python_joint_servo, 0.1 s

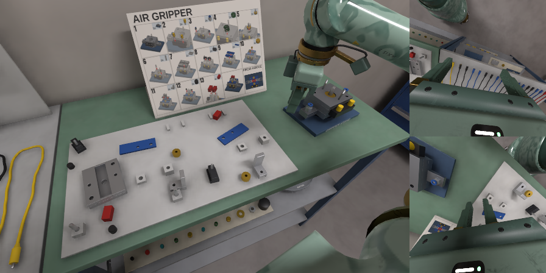R joints 52 80 -31 117 136 -130 40, 398 -420 991, 1 1 -100, -63 77 0, 24. L joints 37 146 -23 131 162 -86 32, 268 411 1123, 0 1 -100, 0 100 1, 110. Torso joints 285. Base. Head -29 49. Camera 156 -37 1317, 58 -32 -75, -48 -88 0
right.servo_j([0.912, 1.398, -0.541, 2.036, 2.369, -2.267, 0.698])
right.gripper.move(0.024)
left.servo_j([0.650, 2.547, -0.405, 2.286, 2.834, -1.494, 0.564])
left.gripper.move(0.110)
torso.move(0.285)
base.move(0.000, 0.000, 0.000)
head.move(-0.498, 0.850)

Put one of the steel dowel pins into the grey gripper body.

right.servo_j([1.018, 1.287, -0.637, 2.152, 2.425, -2.362, 0.844])
